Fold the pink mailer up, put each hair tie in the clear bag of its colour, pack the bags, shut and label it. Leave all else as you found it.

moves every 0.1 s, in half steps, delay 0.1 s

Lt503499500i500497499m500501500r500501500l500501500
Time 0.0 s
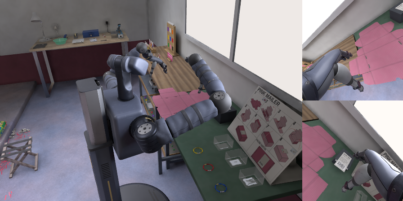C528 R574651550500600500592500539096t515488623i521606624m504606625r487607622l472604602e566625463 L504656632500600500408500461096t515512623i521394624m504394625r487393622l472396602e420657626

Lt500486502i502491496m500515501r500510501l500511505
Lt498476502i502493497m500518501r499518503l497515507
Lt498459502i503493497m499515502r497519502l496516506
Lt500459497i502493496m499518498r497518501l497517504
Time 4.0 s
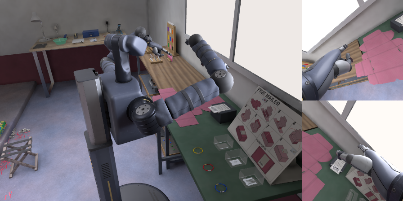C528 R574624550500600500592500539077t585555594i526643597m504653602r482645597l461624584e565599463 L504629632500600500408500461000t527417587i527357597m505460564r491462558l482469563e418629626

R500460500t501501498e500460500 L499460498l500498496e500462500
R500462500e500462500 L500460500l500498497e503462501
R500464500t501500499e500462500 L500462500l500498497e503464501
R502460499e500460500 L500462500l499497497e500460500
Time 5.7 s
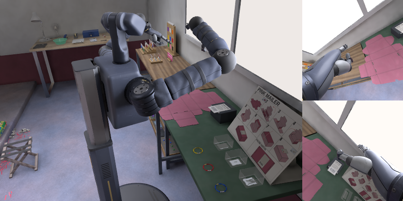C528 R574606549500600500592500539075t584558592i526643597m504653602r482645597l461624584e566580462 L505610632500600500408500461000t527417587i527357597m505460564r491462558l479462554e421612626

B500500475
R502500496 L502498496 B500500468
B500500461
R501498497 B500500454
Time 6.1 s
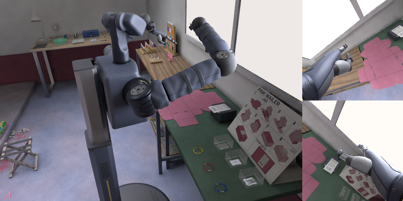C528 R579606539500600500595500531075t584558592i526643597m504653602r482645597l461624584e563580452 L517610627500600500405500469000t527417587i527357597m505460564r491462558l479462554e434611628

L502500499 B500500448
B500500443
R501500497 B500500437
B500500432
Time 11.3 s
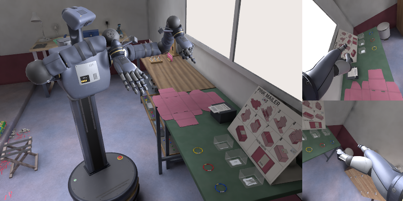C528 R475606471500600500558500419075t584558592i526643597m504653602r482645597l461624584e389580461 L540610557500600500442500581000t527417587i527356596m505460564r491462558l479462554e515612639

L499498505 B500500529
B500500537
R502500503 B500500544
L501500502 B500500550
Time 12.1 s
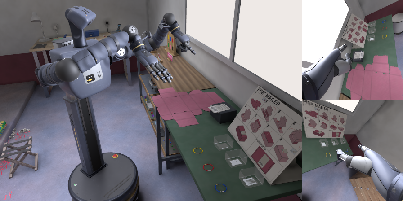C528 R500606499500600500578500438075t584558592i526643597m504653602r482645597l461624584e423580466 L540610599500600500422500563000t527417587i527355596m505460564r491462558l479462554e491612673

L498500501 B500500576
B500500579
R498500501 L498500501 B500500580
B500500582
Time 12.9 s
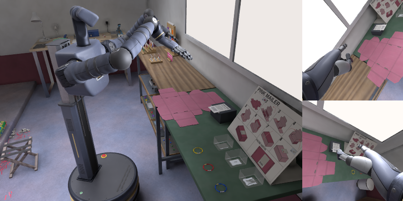C528 R524606560500600500598500481075t584558592i526643597m504653602r482645597l461624584e471580495 L512610667500600500402500519000t527417587i527355595m505460564r491462558l479462554e434613710

Li500501500 B500500574
B500500570
Li500502502 B500500565
B500500559
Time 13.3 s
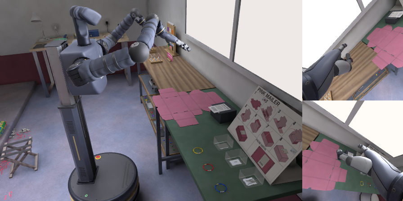C528 R524606591500600500600500504075t584558592i526643597m504653602r482645597l461624584e487580515 L489610693500600500400500497000t527417587i527356595m505460564r491462558l479462554e405613717

L501500497 B500500553
B500500547
R501500497 B500500540
L502498499 B500500531
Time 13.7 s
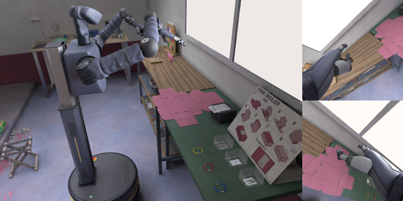C528 R520606612500600500598500519075t584558592i526643597m504653602r482645597l461624584e495580530 L470610707500600500402500481000t527417587i527357597m505460564r491462558l479462554e384613718

B500500523
R502500496 B500500515
R501500495 L502500496 B500500507
hold
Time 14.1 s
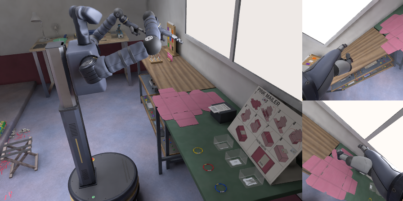C528 R518606620500600500597500525075t584558592i526643597m504653602r482645597l461624584e497580535 L461610712500600500403500475000t527417587i527357597m505460564r491462558l479462554e377612717

hold
hold
hold
hold
R498502501
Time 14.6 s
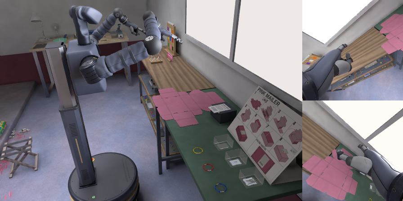C528 R518606620500600500597500525075t584558592i526643597m504653602r482645597l461624584e497580535 L462610711500600500403500475000t527417587i527357597m505460564r491462558l479462554e377612718

R495506503502498503500
R490512506503496510500
R483520510508496516500e504512495
R476526514511494522500e506516494
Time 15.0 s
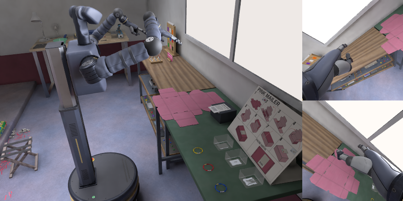C528 R515609622491600504596507528075t584558592i526643597m504653602r482645597l461624584e498581535 L462610711500600500403500475000t527417587i527357597m505460564r491462558l479462554e377612718

R466530518513492525500e508522493
R460534522517492532500e509528492
R452536524518492538500e509534492
R443532525520492544500e510540489
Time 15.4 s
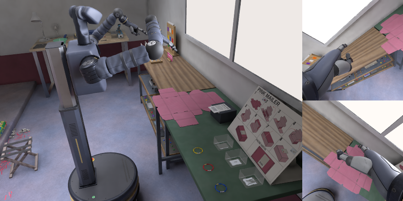C528 R506616627470594514591524535075t584558592i526643597m504653602r482645597l461624584e500587533 L462610711500600500403500475000t527417587i527357597m505460564r491462558l479462554e377612717

R435526527524492551500e510542485
R430520528527494556500e509546488
R427510525528498562500e509556483
R427496523529502569500e507556484
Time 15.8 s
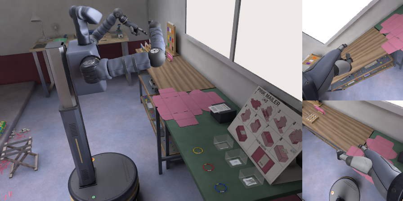C528 R490619633434570528573550546075t584558592i526643597m504653602r482645597l461624584e502598530 L462610711500600500403500475000t527417587i527357597m505460564r491462558l479462554e377612717

R432482522530504573500e505560481
R441466519528508579500e502564480
R454454513528512586500e499566479
R473446509527516591500e496566474
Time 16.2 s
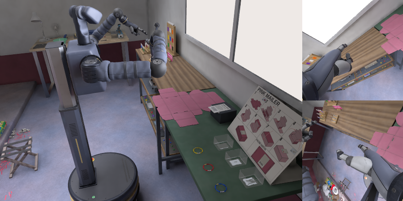C528 R476610639411514543539572557075t584558592i526643597m504653602r482645597l461624584e502611526 L462610711500600500403500475000t527417587i527357597m505460564r491462558l479462554e377612717

R499440505524520595500e492572475
R525440499521522597500e488572472
R551448495517524602500e484572470
R576462491513526607500e480572470
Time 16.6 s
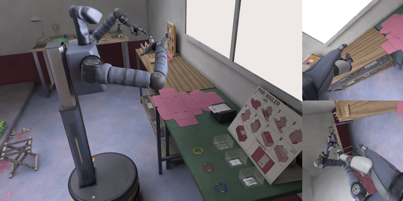C528 R481595639435446553494573568075t584558592i526643597m504653602r482645597l461624584e500626520 L462610711500600500403500475000t527417587i527357597m505460564r491462558l479462554e377612717

R598484485508528610500e475572471
R614514480501528611500e471570466
R621546476497528611500e467568464
R621578472492526612500e462566464
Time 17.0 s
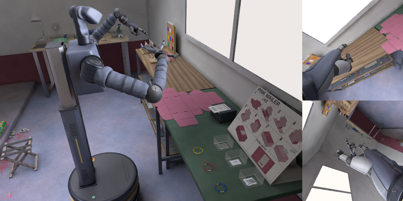C528 R507596635508418557457549575075t584558592i526643597m504653602r482645597l461624584e494641513 L462610711500600500403500475000t527417587i527357597m505460564r491462558l479462554e377612718

R611608468489524614500e460564464
R592636463486522613500e457558463
R571660460484520613500
R549674457480516615500
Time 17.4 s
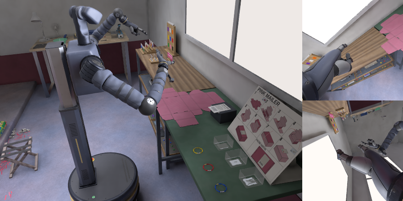C528 R531627627573461556443511582075t584558592i526643597m504653602r482645597l461624584e484653506 L462610711500600500403500475000t527417587i527357597m505460564r491462558l479462554e377612717

R529670455478516616500e460538473
R517644455479518608500e469530484
R509608457483520596500e481520495
R510574459486524585500
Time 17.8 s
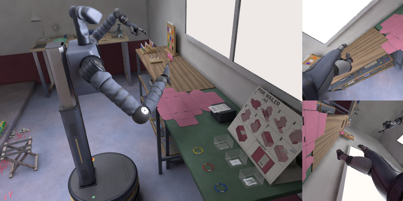C528 R536661617582535545459480589075t584558592i526643597m504653602r482645597l461624584e477660501 L462610711500600500403500475000t527417587i527357597m505460564r491462558l479462554e377612717

R509552460486526578500
R504540460487526571500
R497532460490526564500e502502511
R491526461490526562500e499504510
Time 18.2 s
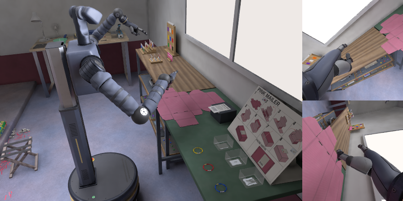C528 R535672607557577527491473596075t584558592i526643597m504653602r482645597l461624584e477660503 L462610711500600500403500475000t527417587i527357597m505460564r491462558l479462554e377612717

R486520462490526557500e502502511
R485516463490524553500e502502508
R481512465491522547500e502502508
R481508469491520543500e501500506
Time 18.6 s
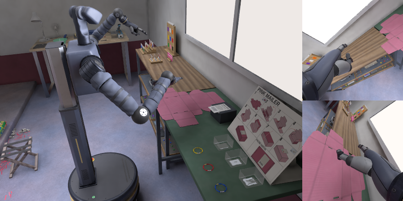C528 R530677599525596514518481596075t584558592i526643597m504653602r482645597l461624584e477661504 L462610711500600500403500475000t527417587i527357597m505460564r491462558l479462554e377612717

R481504472489518537500e501500506
R483502475491516531500e501500506
R482502478493514527500e502500503
R486500480495512522500e501500502
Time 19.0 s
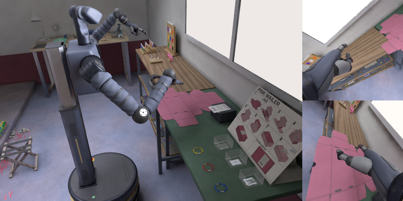C528 R525678593501600507534493594075t584558592i526643597m504653602r482645597l461624584e478661505 L462610711500600500403500475000t527417587i527357597m505460564r491462558l479462554e377612718

R489498486494510517500e502500503
R491500489497506514500e502500503
R496500493498504508500e501500502
R498500497
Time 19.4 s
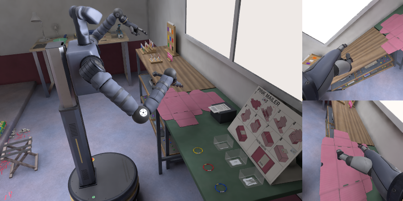C528 R523678590491599505539499592075t584558592i526643597m504653602r482645597l461624584e478661506 L462610711500600500403500475000t527417587i527357597m505460564r491462558l479462554e377612718

R499498498498500501500
hold
R500500500
hold
R500504500 L511518496500508500500
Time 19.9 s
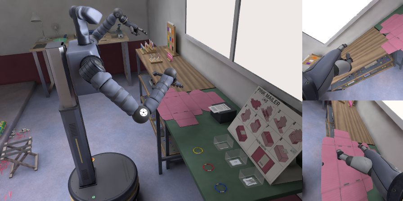C528 R523678590490599504539500592075t584558592i526643597m504653602r482645597l461624584e478661506 L462610711500600500403500475000t527417587i527357597m505460564r491462558l479462554e377612717

R501512497 L531550486499524498500
R501518495 L546574479498534497500
R500520493 L552582478498536497500
R500520493 L552580478499536498500
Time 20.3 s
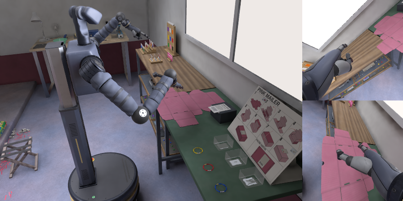C528 R523681589490599504539500592075t584558592i526643597m504653602r482645597l461624584e477662505 L469622708501600499400501493000t527417587i527357597m505460564r491462558l479462554e380620717

R500518493 L550578479500536496500
R500520493 L550578479500538496500
R501520495 L552580478498538497500
R501520495 L552578478498536497500
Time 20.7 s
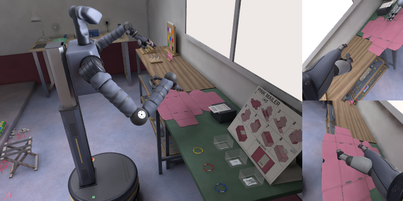C528 R523685588490599504539500592075t584558592i526643597m504653602r482645597l461624584e475663504 L480640703503600498402503522000t527417587i527357597m505460564r491462558l479462554e387629716

R501518495 L552578478498536497500
R499518494 L550578479498536497500
R499518494 L549580477498536497500
R501520495 L549580477500536496500
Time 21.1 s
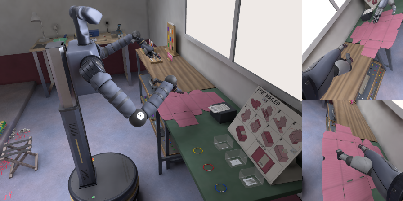C528 R523689587490599504539500592075t584558592i526643597m504653602r482645597l461624584e473665502 L491657698504600495412505547000t527417587i527357597m505460564r491462558l479462554e398641711

R501520495 L550578479500536496500
R500520493500498500500 L550578479500536496500
R500518493 L550578479500538496500
R500518493 L550578479499538498500
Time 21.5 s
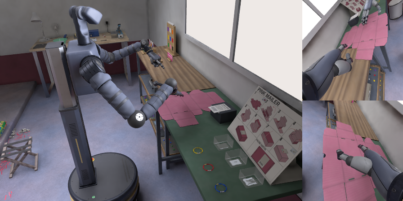C528 R523694585490599504539500592075t584558592i526643597m504653602r482645597l461624584e472666501 L504677692505600493432508572000t527417587i527357597m505460564r491462558l479462554e412649704

R500520496 L550578479499536498500
R500520496 L549580477500536496500
R500518493 L550580479500536496500
R500514493 L539560484501528497500
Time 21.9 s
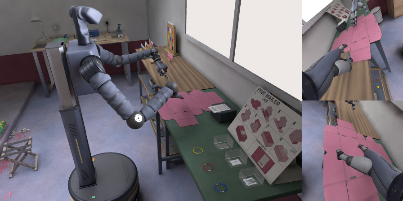C528 R523698584490599504538500592075t584558592i526643597m504653602r482645597l461624584e470667501 L514692688504599491451510587000t527417587i527357597m505460564r491462558l479462554e430651694

L518528491501514497500
hold
hold
hold
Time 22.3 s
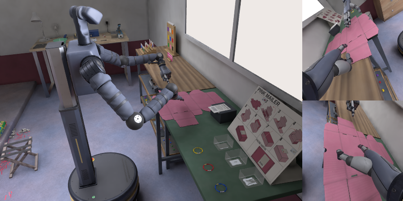C528 R523699583490599504539500592075t584558592i526643597m504653602r482645597l461624584e470667500 L517698686504599490460511591000t527417587i527357597m505460564r491462558l479462554e435650691

hold
R502522499
R502544499
R501546497
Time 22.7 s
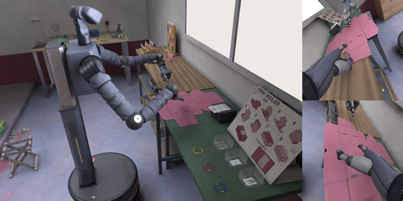C528 R524702583490599504539500592075t584558592i526643597m504653602r482645597l461624584e469668501 L517698686504599490460511591000t527417587i527357597m505460564r491462558l479462554e435650691

R501538497
R501532497
R499528498502498499500
R496526498
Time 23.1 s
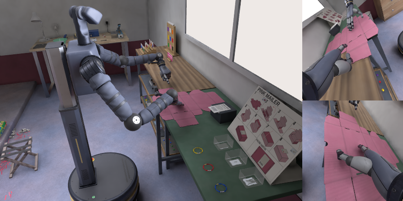C528 R524710583491599504538499592075t584558592i526643597m505654600r482645597l461624584e467669501 L517698686505599490460511591000t527417587i527357597m505460564r491462558l479462554e435650691

R493528497498500501500m499498504r500499501
R485524498t499501499m499495507r500497503
R470520497493502504500m498494508r500494507
R461516498i501499500m500488514r502491510
